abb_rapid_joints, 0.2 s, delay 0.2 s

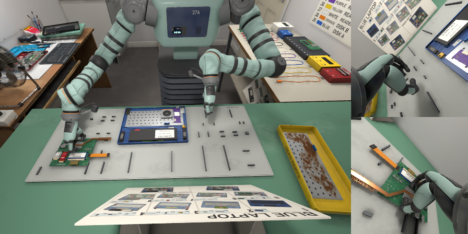R joints 23 44 0 84 56 -74 33, 554 -450 14, 3 0 -100, 99 -15 3, 18, tips 14 17 91, 15 59 92, 5 37 56. L joints 55 37 -59 123 67 -125 124, 433 68 79, 0 0 -100, -100 -3 0, 12, tips 14 -22 90, 14 -57 92, 5 -36 62. Torso joints 241. Base. Camera 928 -59 581, -68 -1 -73, 1 100 -1
T_ROB_R: MoveAbsJ [23.1,44.2,0.0,84.1,56.3,-73.6,33.0], vmax, fine, tool0;
T_ROB_R: g_MoveTo 18.0;
T_ROB_R: Set_thumb [13.7,17.4,90.8];
T_ROB_R: Set_index [14.7,59.3,92.2];
T_ROB_R: Set_middle [5.0,36.8,55.7];
T_ROB_L: MoveAbsJ [54.5,36.5,-59.0,123.4,67.1,-124.6,124.5], vmax, fine, tool0;
T_ROB_L: g_MoveTo 12.4;
T_ROB_L: Set_thumb [14.1,-21.6,90.5];
T_ROB_L: Set_index [14.3,-56.6,91.8];
T_ROB_L: Set_middle [5.5,-36.4,62.1];
Set_torso [241.4];
Set_base [0.0,0.0,0.0];

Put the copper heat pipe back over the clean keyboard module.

T_ROB_R: MoveAbsJ [23.2,44.8,0.3,85.2,57.1,-74.9,34.0], vmax, fine, tool0;
T_ROB_R: g_MoveTo 3.2;
T_ROB_R: Set_thumb [14.3,26.1,88.4];
T_ROB_R: Set_index [16.2,48.3,87.8];
T_ROB_R: Set_middle [5.1,37.9,52.5];
T_ROB_L: MoveAbsJ [54.5,36.6,-59.0,123.5,67.1,-124.7,124.6], vmax, fine, tool0;
T_ROB_L: g_MoveTo 12.3;
T_ROB_L: Set_thumb [14.2,-21.6,90.5];
T_ROB_L: Set_index [14.3,-56.6,91.7];
T_ROB_L: Set_middle [5.5,-36.5,62.2];
